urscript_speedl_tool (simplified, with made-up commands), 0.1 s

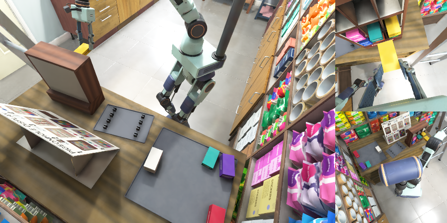R -412 592 848, -12 93 -34, -93 2 37, 52. Base. Camera 1656, 6 82 57, 100 -7 0

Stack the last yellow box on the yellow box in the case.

speedl(in_tool([0.075, 0.120, 0.035, 0.00, 0.01, -0.07]), a=5)
rq_move(162)
set_base([0.000, 0.000, 0.00])
